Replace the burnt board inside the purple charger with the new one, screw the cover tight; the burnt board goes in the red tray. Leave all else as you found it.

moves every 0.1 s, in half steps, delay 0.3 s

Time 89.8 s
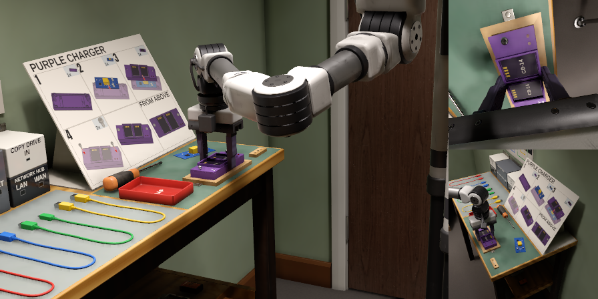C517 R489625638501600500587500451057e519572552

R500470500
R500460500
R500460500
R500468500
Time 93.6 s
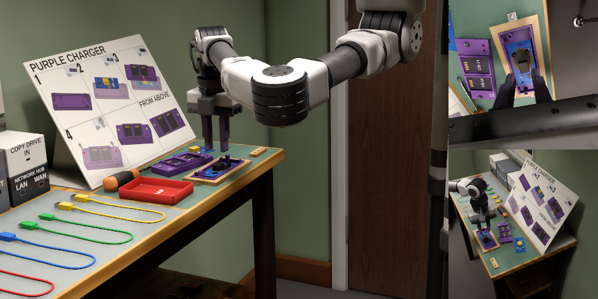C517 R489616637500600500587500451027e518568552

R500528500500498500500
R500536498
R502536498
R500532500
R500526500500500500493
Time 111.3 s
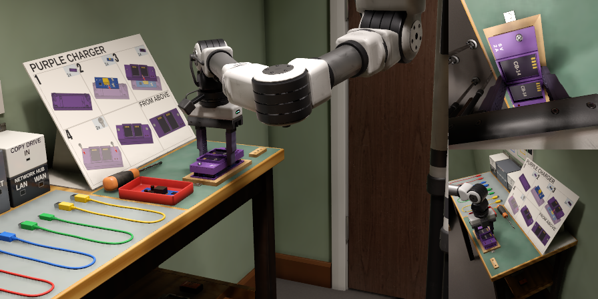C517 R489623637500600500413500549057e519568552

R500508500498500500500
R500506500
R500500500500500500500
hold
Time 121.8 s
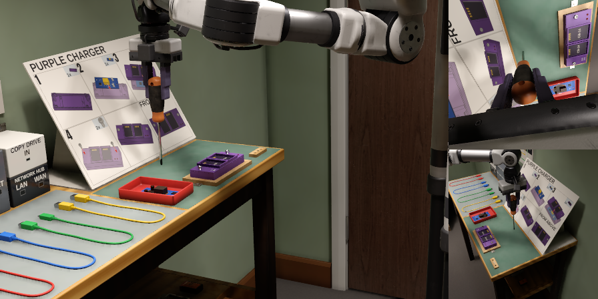C517 R457590657499600499587500451032e499540578

R500510500502500498490
R500508500
R500506500
R500502500
R500488500
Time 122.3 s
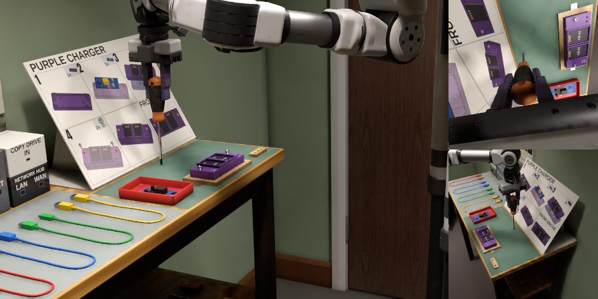C517 R457590657500600499587500451032e499540578

R500468502
R504436501502488500500e503476504
R512416498500470500500
R526432495500440500500
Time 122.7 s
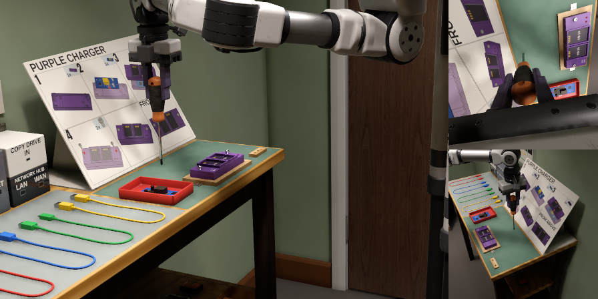C517 R457589657500600500587500451031e499538578

R540462495500412500500
R548486494500394498500
R550496493500388498500
R552500493500384498500
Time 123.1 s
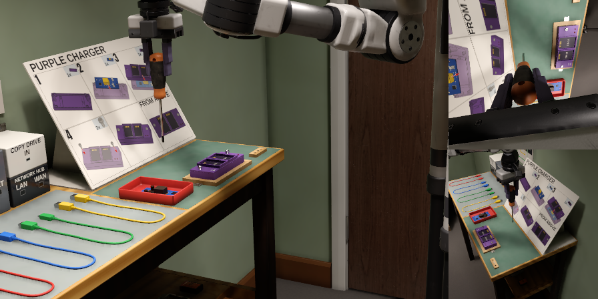C517 R461575657500600500598500479031e501530576

R552502493500382500500e524478477
R552502493500382498500e520488478
R550502493500384498500e515500479
R550500493500384498500e517496481
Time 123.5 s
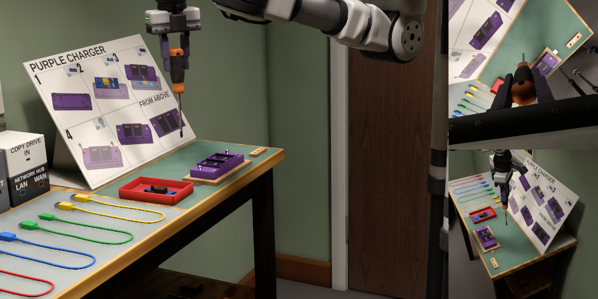C517 R471574655500600500583500556031e507523572

R550500493500384498500e513506479
R550500493500384498500e517494481
R550500493500386498500e513500483
R546500494500396498500e514496487
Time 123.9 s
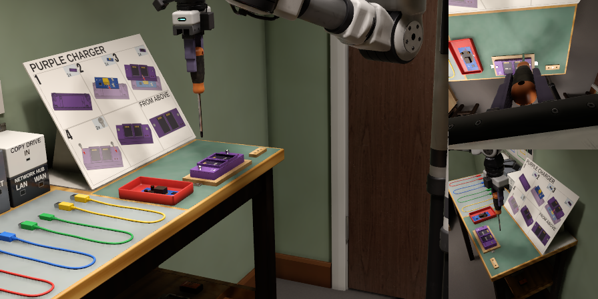C517 R482575654501600500514500599031e510523568

R538502495500412500500e506512487
R526500495498438500500e501510492
R516500497500460498500
R508500501500480498500
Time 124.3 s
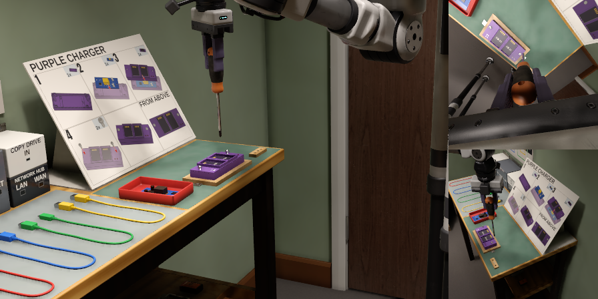C517 R491575652500600501441500581031e513523564

hold
hold
hold
R497514492
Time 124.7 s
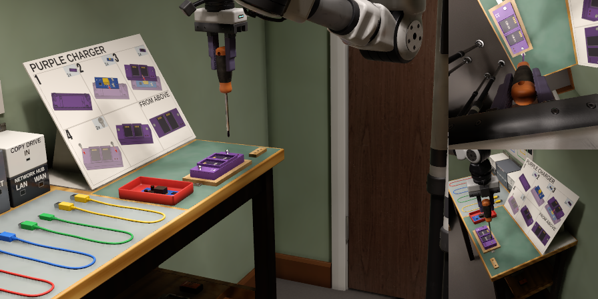C517 R495575652500600501423500563031e513523564

R493526485500500502500
R496530487
R499524496
R500522500
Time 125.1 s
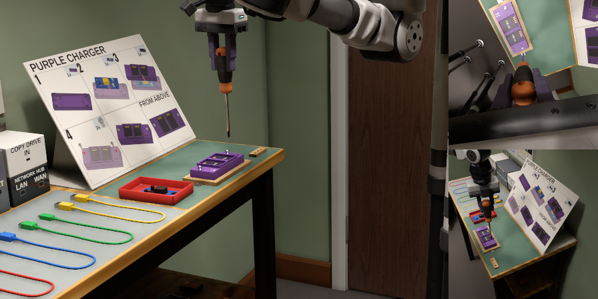C517 R494577651500600500423500563031e514525562

R500522500500508500500
R498516500500548500500
R498506502500592500500
R499506504498616500500e477552506
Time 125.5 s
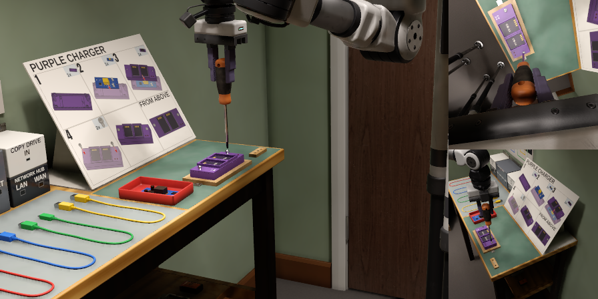C517 R494582650500600501423499564031e514527561

R499506504500620500500
R499506504500620498500
R501506504500620498500e485534507
R503506504500622500500e495506505
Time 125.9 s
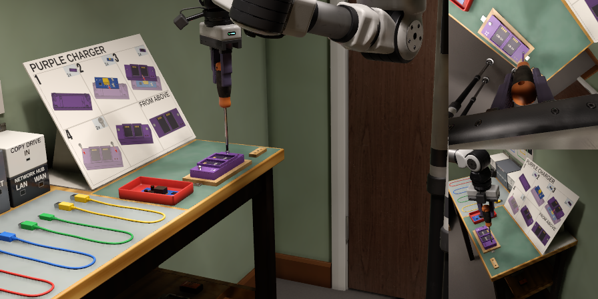C517 R493583651499600501476499597031e510536562

R503504504500622500500
R502504502500620500500e499494504
R502502502498620500500
R504502501498620500500e500490502
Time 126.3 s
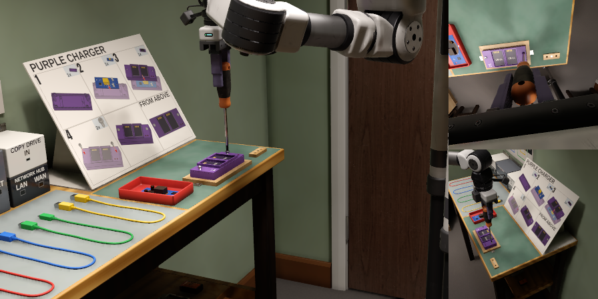C517 R493583652500600501566499575031e508539563

R504500501498622500500e498494502
R504498499500620500500e502492500
R504498497500620500500e502494500
R504498497498620500500e498502500
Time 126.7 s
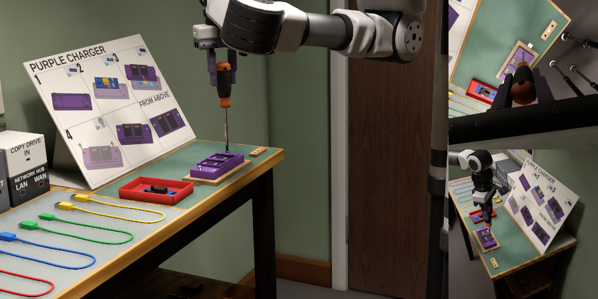C517 R494583652500600500599500510031e508538564

R506498497498620500500e502494498
R503502495498618500500
R503504495498618500500e501502496
R501504496498620500500e503498493
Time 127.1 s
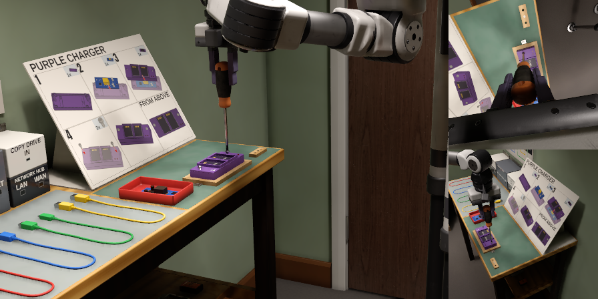C517 R495583652500600500572500431031e508538564

R501506494498620500500e503500495
R499506494498620500500e505496493
R499506494498612500500
R499506496498572500500
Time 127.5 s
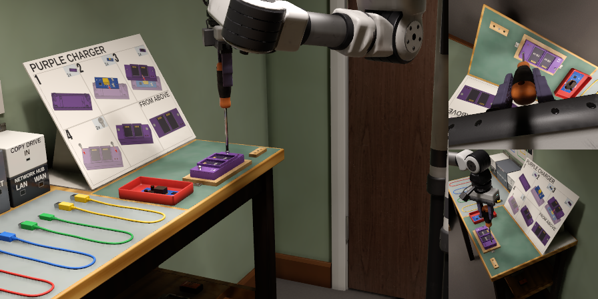C517 R496583651500600500496500400031e508539563

R500506498498528500500
hold
hold
R500494502498492498500
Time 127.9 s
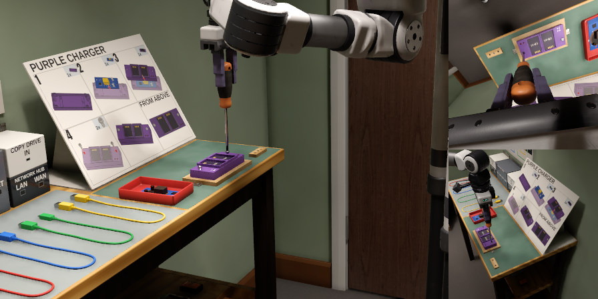C517 R495583650499600500437499422031e508541562

R498482502498478498500
R501482504500438500500
R501490506500400502500e514450500
R501498506500380500500e516444501
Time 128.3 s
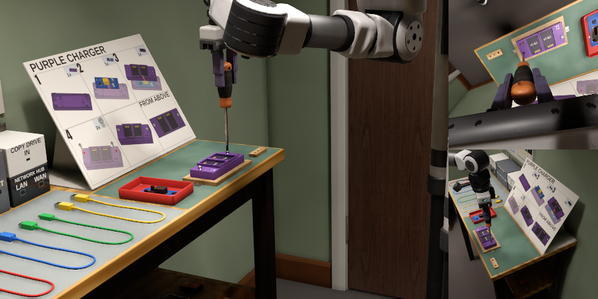C517 R495582651500600499439499420031e508539563

R497500505500376500500
R497500505502376500500
R496500503502376500500e509478503
R496498503500376500500e505484503
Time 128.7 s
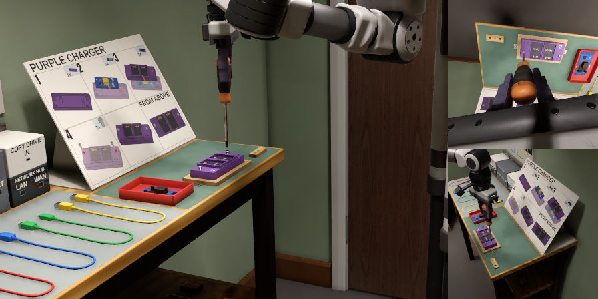C517 R495581652500600499505499400031e511528564

R494500503500376500500e498500500
R494500501500376500500e500498500
R496500499502376500500e498508500
R496498499500376500500e504496497
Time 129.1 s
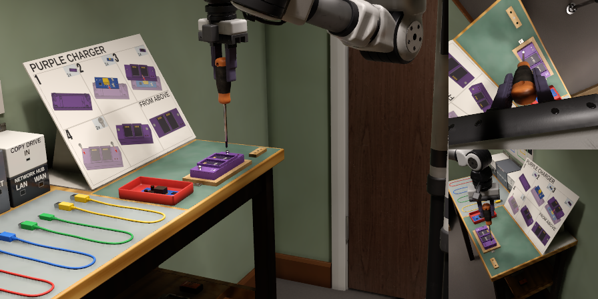C517 R495581652500600499581499441031e512524564

R496500499500376500500e502500498
R495500497500376498500e501504496
R497500494500376500500e503504493
R499500494500376500500e505498495
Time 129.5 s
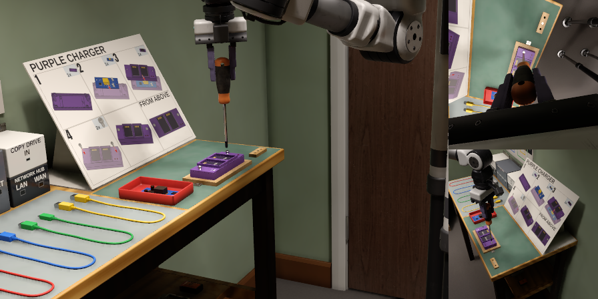C517 R494581652500600500597500525031e513524564

R499500496500376500500e505496495
R499500496500376498500e501506496
R501500496500376498500e505498495
R503498495500376500500e505500495
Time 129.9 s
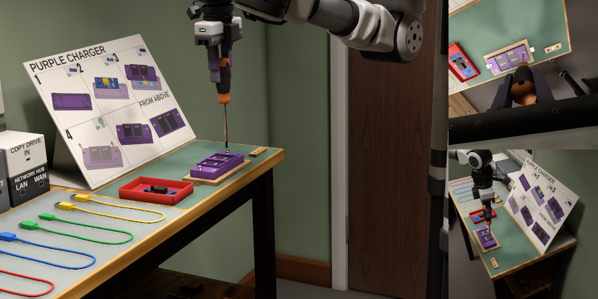C517 R493581651500600500541499591031e513525563

R503498495500378500500e508492497
R504502497500396500500e502502498
R502506498500420498500e498510498
R502512500500454500500
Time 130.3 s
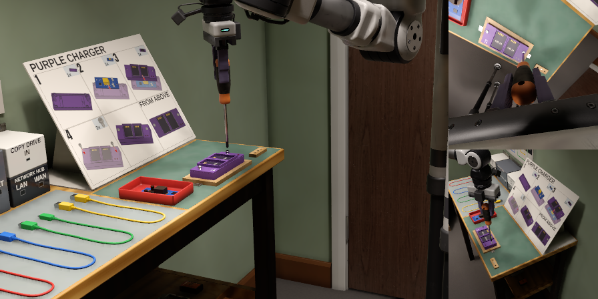C517 R494581650500600501456499590031e514524562

R500518500500490500500
R500514502500546500500
R498506502500592500500
R496506503500616500500e483536505
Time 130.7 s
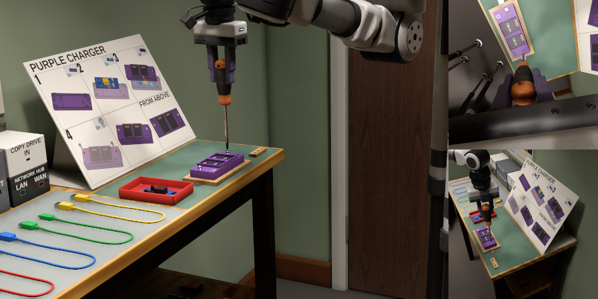C517 R494582650499600501419499559031e514526561

R496506503500622500500
R499506504500624500500
R499506504500624500500
R501506504500624500500
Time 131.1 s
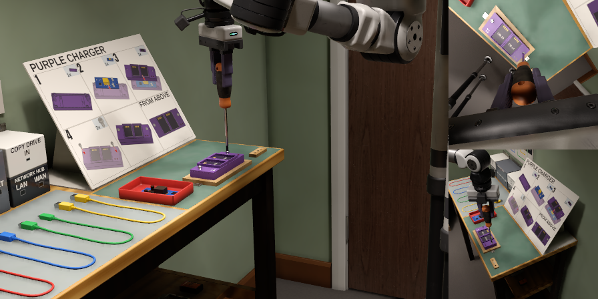C517 R493583651500600501469499595031e511533562

R501506504500624500500e491518506
R503504504500624500500e493508507
R503504504500622500500e497496507
R504502501500624500500e499496504
